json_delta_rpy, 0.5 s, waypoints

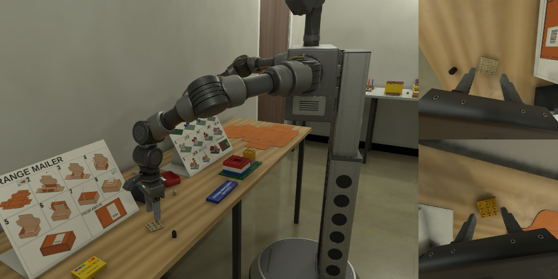R 621 -411 58, 0 0 -100, 17 -99 0, 55. L 534 544 58, 0 0 -100, 77 -64 0, 55. Base. Camera 70 1379 633, 28 -91 -32, -96 -28 -3

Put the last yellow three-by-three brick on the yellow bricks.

{"right": {"position": {"x": 1.1, "y": 1.1, "z": -38.2}, "rotation": {"roll": 0.1, "pitch": 0.1, "yaw": -0.5}}, "left": {"position": {"x": 0.0, "y": -0.1, "z": 0.1}}}
